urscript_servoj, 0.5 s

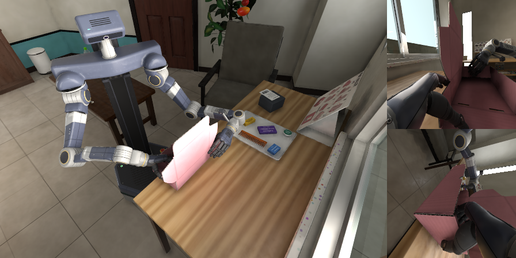R joints 20 55 -64 82 76 -57 -83, 546 73 820, 58 29 -76, -39 92 6, 54, tips 15 12 125, 21 82 126, 4 81 125, -12 82 122, -28 84 109. L joints 54 44 -22 56 92 -101 -48, 500 323 819, -4 -74 -67, -75 46 -47, 96, tips 20 14 122, 21 -100 126, 4 -106 125, -13 -107 121, -28 -104 102. Torso joints 446. Base. Camera 1073 -36 1621, -65 30 -70, 44 90 -2
servoj([0.3456, 0.9603, -1.1152, 1.4271, 1.3189, -0.9902, -1.4408]) # right
rq_move(111) # right
set_thumb([0.015, 0.012, 0.125]) # right
set_index([0.021, 0.082, 0.126]) # right
set_middle([0.004, 0.081, 0.125]) # right
set_ring([-0.012, 0.082, 0.122]) # right
set_little([-0.028, 0.084, 0.109]) # right
servoj([0.9374, 0.7624, -0.3821, 0.9834, 1.6008, -1.7662, -0.8405]) # left
rq_move(0) # left
set_thumb([0.020, 0.014, 0.122]) # left
set_index([0.021, -0.100, 0.126]) # left
set_middle([0.004, -0.106, 0.125]) # left
set_ring([-0.013, -0.107, 0.121]) # left
set_little([-0.028, -0.104, 0.102]) # left
set_torso([0.446])
set_base([0.000, 0.000, 0.0000])

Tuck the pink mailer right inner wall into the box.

servoj([0.2512, 1.0513, -1.1225, 1.3175, 1.3250, -1.0832, -1.3462]) # right
rq_move(116) # right
set_thumb([0.015, 0.011, 0.125]) # right
set_index([0.021, 0.083, 0.126]) # right
set_middle([0.004, 0.072, 0.125]) # right
set_ring([-0.012, 0.073, 0.122]) # right
set_little([-0.028, 0.075, 0.109]) # right
servoj([0.9339, 0.7545, -0.3788, 0.9618, 1.6070, -1.7696, -0.8803]) # left
set_thumb([0.007, 0.016, 0.119]) # left
set_index([0.023, -0.091, 0.127]) # left
set_middle([0.004, -0.107, 0.125]) # left
set_ring([-0.013, -0.107, 0.122]) # left
set_little([-0.028, -0.105, 0.102]) # left
set_torso([0.445])
set_base([0.000, 0.000, -0.0001])
